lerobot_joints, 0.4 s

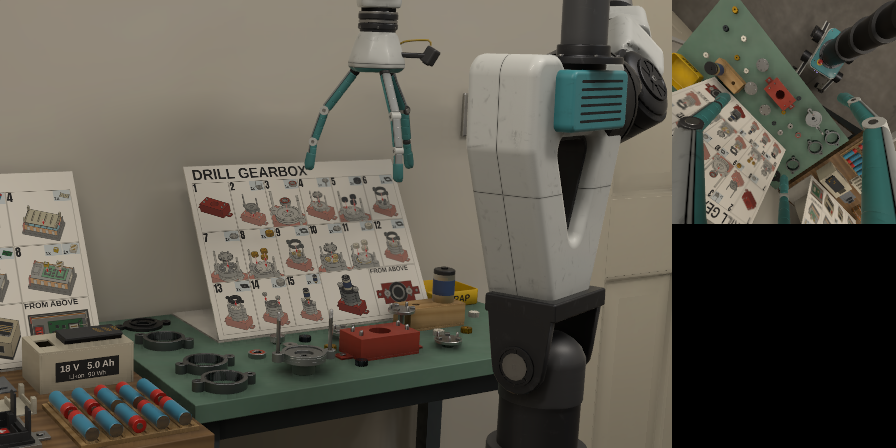R joints -30 135 42 114 -56 77 138, 404 -184 297, 0 0 -100, 0 100 0, 175, tips 0 -96 200, 83 48 200, -83 48 200. Torso joints 386. Base. Camera -585 1130 500, 62 -77 -18, -78 -63 4
{"j1.pos": -30.2, "j2.pos": 134.7, "j3.pos": 41.6, "j4.pos": 114.5, "j5.pos": -55.7, "j6.pos": 76.6, "j7.pos": 137.8, "grip.pos": 100, "thumb_x.pos": 0.0, "thumb_y.pos": -96.2, "thumb_z.pos": 199.6, "index_x.pos": 83.2, "index_y.pos": 48.0, "index_z.pos": 199.6, "middle_x.pos": -83.2, "middle_y.pos": 48.0, "middle_z.pos": 199.6, "t1.pos": 386.3, "forward.pos": 0.0, "left.pos": 0.0, "turn_left.pos": 0.0}

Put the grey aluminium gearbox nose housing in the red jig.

{"j1.pos": -29.9, "j2.pos": 133.8, "j3.pos": 41.3, "j4.pos": 114.7, "j5.pos": -56.0, "j6.pos": 76.7, "j7.pos": 137.5, "grip.pos": 100, "thumb_x.pos": 0.0, "thumb_y.pos": -96.2, "thumb_z.pos": 199.6, "index_x.pos": 83.2, "index_y.pos": 47.9, "index_z.pos": 199.6, "middle_x.pos": -83.2, "middle_y.pos": 47.9, "middle_z.pos": 199.6, "t1.pos": 386.3, "forward.pos": -5.6, "left.pos": 46.9, "turn_left.pos": 12.8}
